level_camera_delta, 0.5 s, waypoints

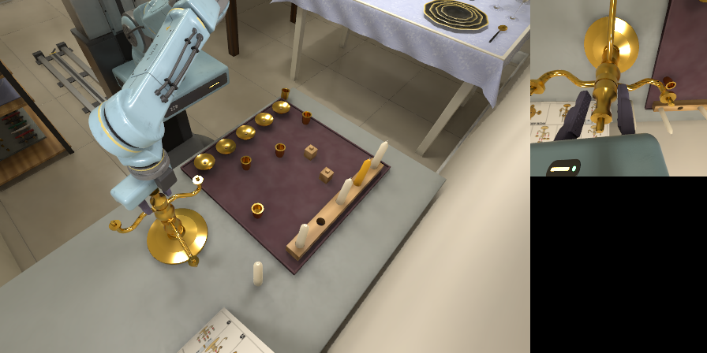R -196 500 310, 0 100 0, 57 -1 82, 41. Camera 684, 2 82 58, 100 -2 0

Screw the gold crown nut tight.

R484500502500393500500
